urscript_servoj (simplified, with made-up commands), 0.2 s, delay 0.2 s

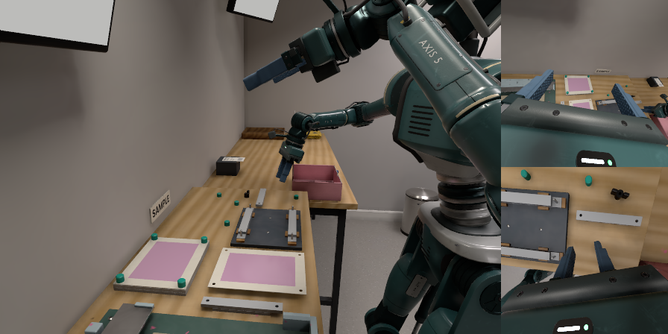R joints 39 67 -49 116 -118 73 25, 446 -299 112, 32 11 -94, 31 -95 0, 36. L joints 62 67 -20 130 72 -79 -142, 460 257 469, 85 -29 -44, -29 -95 6, 110. Torso joints 481. Base. Camera 416 832 482, 12 -95 -28, -99 -12 0
right: servoj([0.6812, 1.1746, -0.8629, 2.0330, -2.0522, 1.2685, 0.4441])
right: rq_move(170)
left: servoj([1.0795, 1.1731, -0.3453, 2.2694, 1.2586, -1.3734, -2.4742])
left: rq_move(0)
set_torso([0.481])
set_base([0.000, 0.000, 0.0000])

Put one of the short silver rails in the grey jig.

left: servoj([0.9899, 1.1888, -0.4059, 2.2942, 1.1938, -1.3650, -2.4409])
left: rq_move(121)
